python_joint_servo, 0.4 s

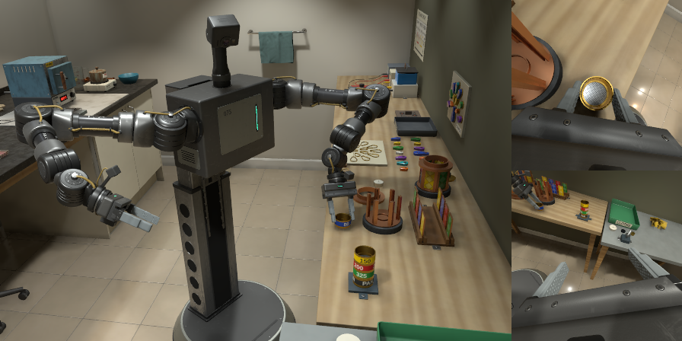R joints 69 129 -83 124 -15 36 -131, 312 -522 1106, 73 51 -46, 68 -62 39, 110. L joints 88 33 -112 125 -44 -39 -54, 485 106 883, 43 -38 -82, -66 -75 0, 55. Torso joints 735. Base. Camera 1164 -1028 1673, -63 66 -42, 74 67 -5
right.servo_j([1.209, 2.245, -1.453, 2.170, -0.265, 0.627, -2.283])
right.gripper.move(0.110)
left.servo_j([1.538, 0.574, -1.952, 2.190, -0.760, -0.672, -0.941])
left.gripper.move(0.055)
torso.move(0.735)
base.move(0.000, 0.000, 0.000)

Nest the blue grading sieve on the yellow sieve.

right.servo_j([1.209, 2.245, -1.455, 2.170, -0.264, 0.627, -2.283])
left.servo_j([1.657, 0.431, -1.891, 2.069, -0.867, -0.529, -0.783])
left.gripper.move(0.046)
